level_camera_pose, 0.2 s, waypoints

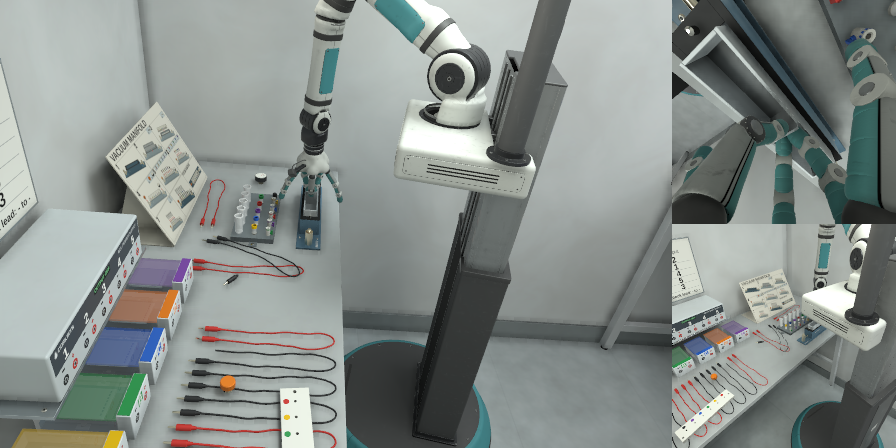R -9 753 1368, 1 99 12, -2 -12 99, 1, tips 0 -6 145, 89 -29 145, 6 8 148, -6 8 147, -89 -29 145. Base. Camera 843, 5 53 84, 100 -9 0
R498688592501599512498488599001t500500500i500500500m500500500r500500500l500500500 B500500500

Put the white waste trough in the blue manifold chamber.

R498691592501599512498488599000t500510494m494492495r508491493
